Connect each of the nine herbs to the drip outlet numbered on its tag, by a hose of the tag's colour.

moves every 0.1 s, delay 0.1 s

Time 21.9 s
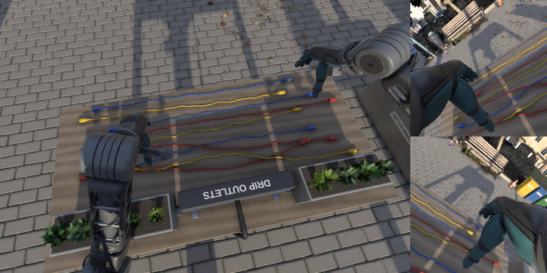C567 R575620346500600499481501598096t515488623i521606624m504606625r487607622e635593253 L459628301500600501520501402096t515512623i521394624m504394625r487393622e439645219

hold
Rm500498500
Ri498500500m500481499r500489501
Ri496500500m500456485r500458494
Ri495500500m502446462r502437467
Rm502461457r503451448
Ri498500500m502484470r502480459
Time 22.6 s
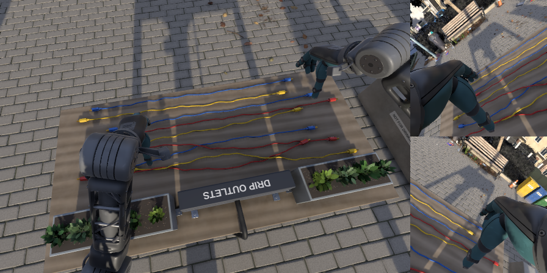C567 R575620346500600499481501598080t515488623i517606624m504560608r488560612e635593253 L459628301500600501520501402096t515512623i521394624m504394625r487393622e439645219

Rr501497481
Rm500499494r500499493
Rm500500496r500500495
Rr500501496 Lm500502500
Li498500500m500519499r500511501
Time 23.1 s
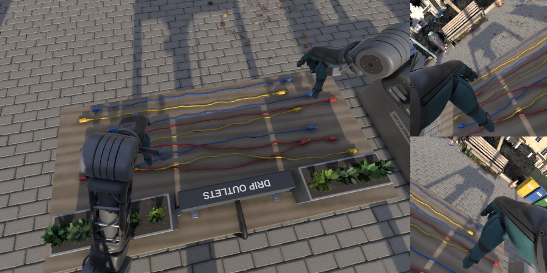C567 R575620346500600499481501598072t515488623i515605624m506544576r490539568e635593253 L459628301500600501520501402096t515512623i521394624m504394625r487393622e439645219

Li496500500m500544485r500542494
Li495500500m502554462r502563467
Lm502539457r503549448
Li498500500m502516470r502521457
Lr501502478
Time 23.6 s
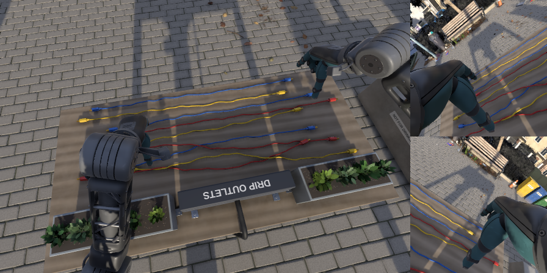C567 R575620346500600499481501598072t515488623i515606624m506544575r490540566e635593253 L459628301500600501520501402073t515512623i516396624m506453590r489458589e439645219

Lm500501494r500500492
Rt500501500i500499500 Lt500499500i500501500m500500496r500500497
R500503501499493500500t500512501i500489501 L500502502499507499500t500488501i500511501e489499501
R500508502497483501500t500514501i500487501 L499506506497517498500t500485501i500513501e473496504
R499511504495476502500t500513499i500485495 L497509509496524497500t500487498i500515494e460492506
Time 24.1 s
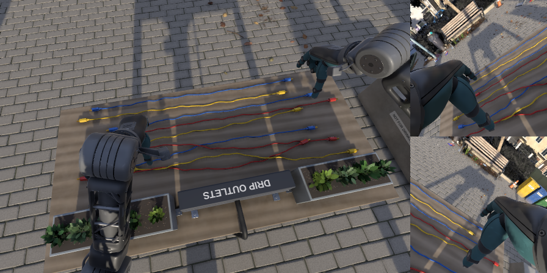C567 R574620346500600499478501597066t515492624i515601625m506544575r490540566e634593253 L459628301500600500517500401065t515508624i515399625m506456575r490460567e438645219

R498512505495473502500t500511493i500486487 L497510509495527496500t500489492i500514486e457489507
R499512504495472502500t501513485i501487484 L498510509495528496500t501488484i501513484e465489507
R500513503495473501500t501510485i501490489 L498509509495527496500t501490485i501510489
R500512504495473501500t501510489i501490495 L499509509495527496500t500489490i501510496
R499513504494473501500t501511496i501491499 L499509510496527496500t501489496
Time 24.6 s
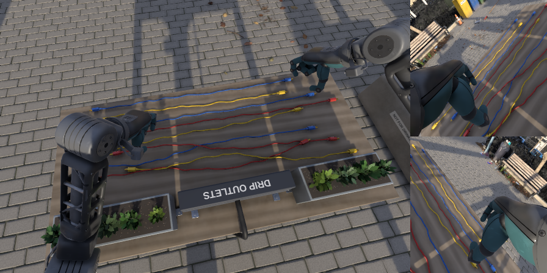C567 R574626347499599490437507577031t516514611i516577609m506544575r490540566e631596257 L459633305504600491471492405031t517486610i516424608m506456575r490460567e421640223

R498513504494472500500t500507499 L499510510495527497500t500494499i500505500
R498512504495472499500t500503500 L499510509495527498500i500503500
R499512504496473498500 L499509509495527499500e489484521
R499513503495473497500 L499510509495527500500e481478523
R498513503495473496500t500499499i500499499 L499510509494527501500t500501500e479473525
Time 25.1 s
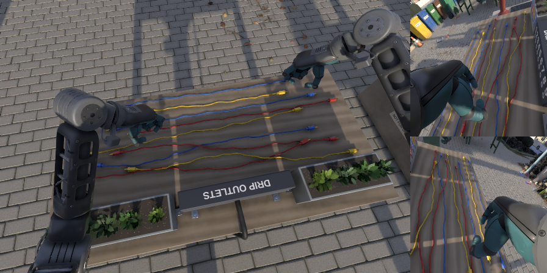C567 R574632349506598482408513538017t517524607i517568608m506544575r490540566e620600269 L458638310501598481430487430018t516477606i517432608m506456574r490460567e417635231

R497512504496473496500t500503498i501495498m500500498r500500499 L499510510494527502500t501496499i501506498m500500498r500499498e485474526
R498512504496473497500t500503500i500499500m500499500r500500501 L500509509494527501500t501497500i500501500m501500500r500500499e490473527
R499513503495473497500t500504499i500496499m500500499r500500499 L501510509494527501500t501495499i501505498m500500499r500500499e492471527
R498513502495473496500t500501501i499502501m500500501r500500501 L500510509495526501500t500499501i500497501m500500501r500500501e498472526
R497513502496473496500 L500510509495526502500e503473526
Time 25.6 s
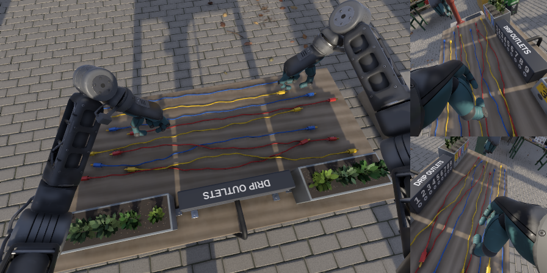C567 R573639351521596480402519490013t517526606i518565607m506543574r490540566e606598281 L458643314487596474406480472013t517474606i518435607m507456574r490460565e409621245

R498512502497473496500 L501510508495527502500i499497501e506472526
R498512502497473495500i500501500 L501509508496527503500e508470526
R498512503498473495500 L500509508497527503500e511471524
R497513502499473495500 L500510507497527504500e516475522
R498513501500473494500 L501510507497527505500e519476521
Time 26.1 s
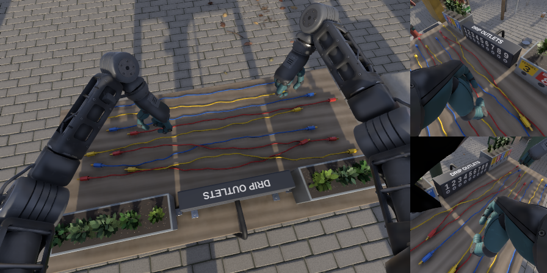C567 R573645352536593488420524445014t517527607i517567608m506543574r490540567e593595289 L457648319470592476405474520014t517473607i517433608m506456574r490460566e413607258

R498513501500473494500e491496504 L501510507498527505500e519476519
R498513501500473494500 L500509507499527505500e519477517
R499512501500473494500 L500510507499527505500e520479514
R499513500500473495500 L501510506498527505500e522481513
R499513500500473495500 L500510506498527505500e523487511
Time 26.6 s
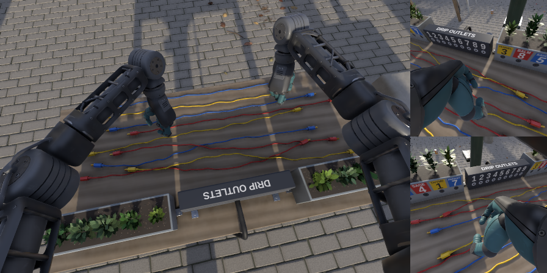C567 R572652353546588508457530415014t517527607i517567608m506543574r490540567e588594291 L457653323453588492428468562014t517473607i517433608m506456574r490460566e423595267

R499510501500479496500 L500507505499520504500
L500504502499510502500
R500501500
hold
hold
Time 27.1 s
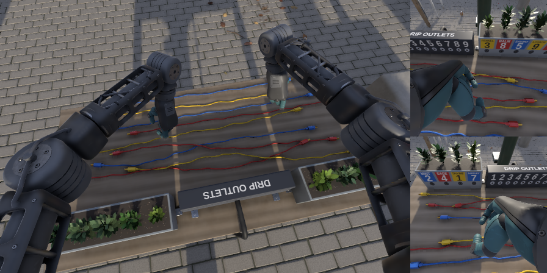C567 R572655354547586521484531406014t517527607i517567608m506543574r490540567e588595291 L456655325448585504450466580014t517473607i517433608m506456574r490460566e430591270

R500501500
Re499497500 L500501500e501497500
R500501500e497493499 Le503493499
Re496489499 Le505490499
Re495488499 Le506490498
Re494489499 L500501500e507490498
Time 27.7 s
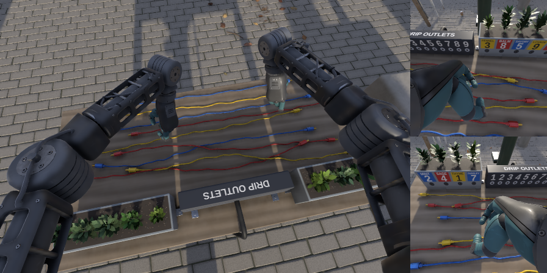C567 R572659354547586521484531406014t517527607i517567608m506543574r490540567e587596291 L456659325448585504450466580014t517473607i517433608m506456574r490460566e431592270

R500499500e495490499 L501500500e506491498
R500499500e497493499 L501499500e504493499
Re499496499 Le502497498
hold
hold
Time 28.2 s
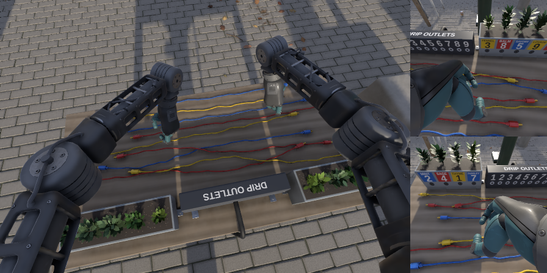C567 R572665354547586521484531406014t517527607i517567608m506543574r490540567e585598290 L456665325448585504450466580014t517473607i517433608m506456574r490460566e433595269

hold
hold
R497489482499508506500 L479501487497501497500
R495477463497515511500e548497484 L459503474494501495500
R496471451496519514500e561488479 L445504466492501494500
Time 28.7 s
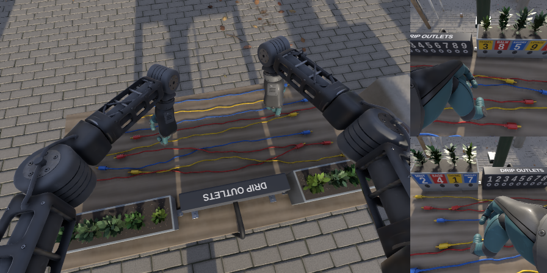C567 R571663350544588517476530408014t517527607i517567608m506543574r490540567e588598289 L452666322450587502450469581014t517473607i517433608m506456574r490460566e430596268

R495471450496519515500e558482477 L449503467492502494500
R496470451496520516500e556483471 L449503468492502494500
R495471449497520516500 L449504467492502494500e456493478
R495472448498520516500 L448504467491501495500e461491478
R495472449499520516500 L449503468491501495500e465492477
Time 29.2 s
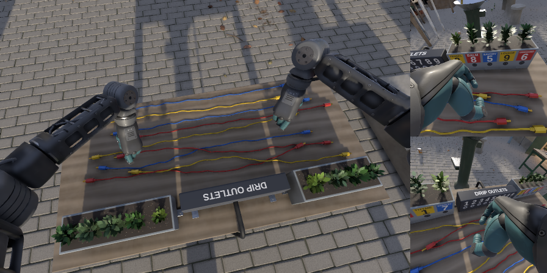C567 R568649324522597502441515421014t517527607i517567608m506543574r490540567e617592276 L425668305459591492451485586014t517473607i517433608m506456574r490460566e402597257

R496472449501520516500 L450504468491501494500e468490477
R496473452501519515500 L452504469492502494500e473491480
R497482468501513510500 L469502480e484494488
R498493487
R499498499 L500499502500500500500
